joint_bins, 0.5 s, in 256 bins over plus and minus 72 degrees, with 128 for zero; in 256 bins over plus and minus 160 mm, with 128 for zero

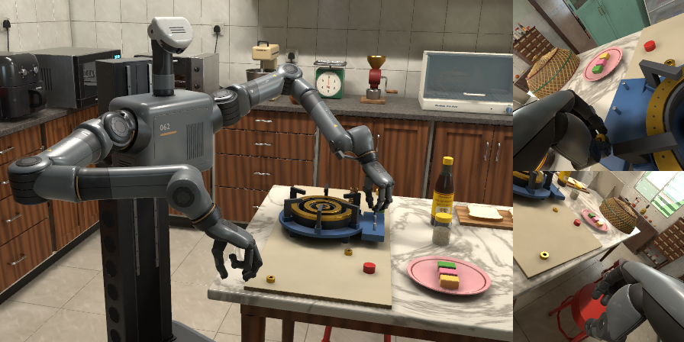R joints 32 78 -31 116 85 -56 -4, 563 -250 123, 0 0 -100, 71 70 0, 30, tips 17 23 123, 26 70 125, 6 70 124, -13 40 66. L joints 87 104 -111 115 81 -25 22, 548 424 86, -1 1 -100, -98 21 1, 11, tips 18 -30 123, 24 -57 125, 6 -59 124, -14 -43 56. Torso joints 560. Base. Camera 1270 -1042 681, -61 74 -29, 77 64 2

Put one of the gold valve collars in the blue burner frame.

128 128 128 128 128 128 128 82 128 128 128 128 128 128 128 128 128 128 128 128 124 126 127 126 122 133 133 0 128 127 128 128 128 128 128 128 128 128 128 128 128 128 128 128
